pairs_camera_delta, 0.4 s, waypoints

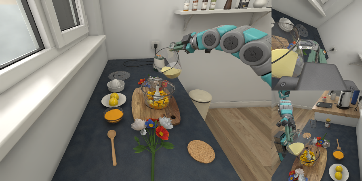R 193 -225 715, -47 -11 87, 39 -91 10, 10. Camera 1258, -3 -85 -53

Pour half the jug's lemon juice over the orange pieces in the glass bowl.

position x=+22 y=-13 z=+23 rotation rx=+8.9 ry=+4.1 rz=-5.3 grip=-10
